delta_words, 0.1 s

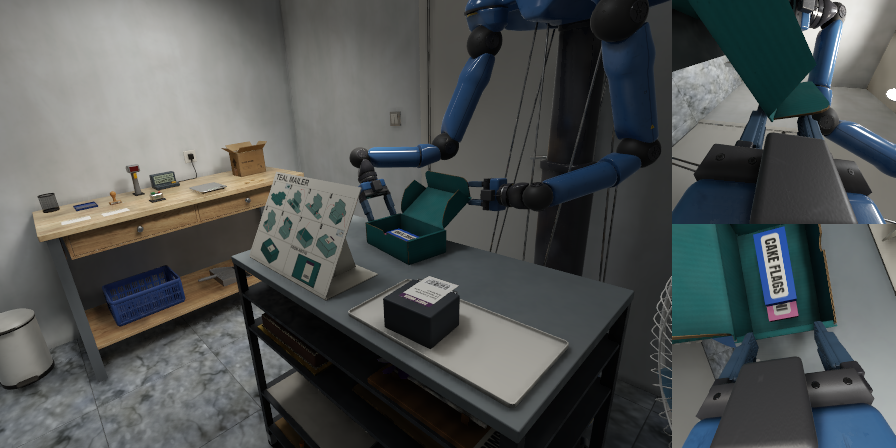R 123 416 1256, 25 84 -48, -88 0 -47, 82. L 389 338 1175, -60 10 79, 6 -98 16, 44. Base. Camera 500, -3 33 94, 100 9 0

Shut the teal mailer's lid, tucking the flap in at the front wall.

R right 2 down 12 near 1 tipaway 1 open 1 L left 37 up 27 near 7 tipaway 7 ccw 4 tipright 13 B500500500
